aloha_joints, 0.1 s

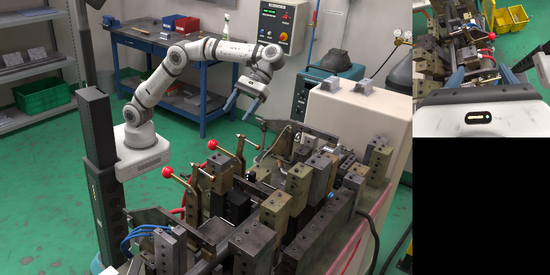R joints 72 33 53 -44 106 -79, 89 -588 1388, -71 1 -70, 2 100 0, 80. Torso joints 602. Base. Camera -695 -1336 1933, 57 65 -51, 76 -65 2
[1.264, 0.584, 0.926, -0.774, 1.842, -1.382, 0.73, 0.602, 0.000, 0.000, 0.000]

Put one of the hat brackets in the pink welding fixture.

[1.264, 0.584, 0.927, -0.773, 1.841, -1.382, 0.73, 0.602, 0.050, 0.000, 0.009]
